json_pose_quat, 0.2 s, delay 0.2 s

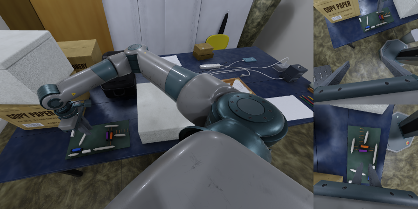R 541 14 898, -1 -1 -100, -80 60 0, 20. L 373 416 1113, 21 -21 -95, -71 -70 0, 128. Base. Head -45 52. Camera 108 -50 1449, 44 -44 -78, -70 -71 0
{"right": {"position": [0.541, 0.014, 0.898], "rotation": [0.007, 0.449, -0.894, 0.002], "gripper": 0.020}, "left": {"position": [0.373, 0.416, 1.113], "rotation": [0.059, 0.912, -0.381, 0.140], "gripper": 0.128}, "base": [0.000, 0.000, 0.000], "head": [-0.779, 0.901]}

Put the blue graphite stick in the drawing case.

{"right": {"position": [0.563, 0.106, 0.830], "rotation": [0.000, 0.450, -0.893, -0.001]}, "left": {"position": [0.373, 0.415, 1.113]}, "head": [-0.776, 0.899]}
